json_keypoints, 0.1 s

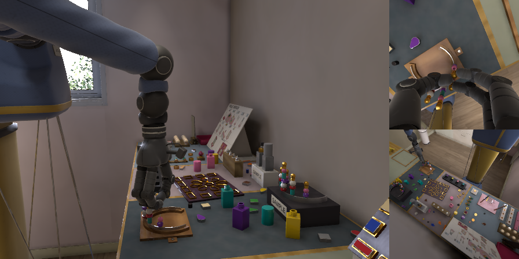R 466 -651 85, 0 -1 -100, -63 -77 0, 1, tips 0 -14 159, 15 13 160, -15 7 158. Camera 384 -1392 393, 24 96 -15, 97 -24 -1
{"arm": {"points": [465.3, -649.8, 204.8, 472.6, -642.6, 84.8, 459.0, -659.1, 84.9], "thumb": [0.0, -13.9, 158.9], "index": [15.2, 13.2, 160.2], "middle": [-15.2, 6.9, 158.4]}}

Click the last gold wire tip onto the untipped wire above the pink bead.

{"arm": {"points": [464.7, -649.2, 198.2, 471.5, -642.5, 78.1, 458.8, -658.0, 78.2], "thumb": [0.0, -10.0, 157.1], "index": [15.2, 7.6, 157.9], "middle": [-15.2, 7.3, 158.2]}}
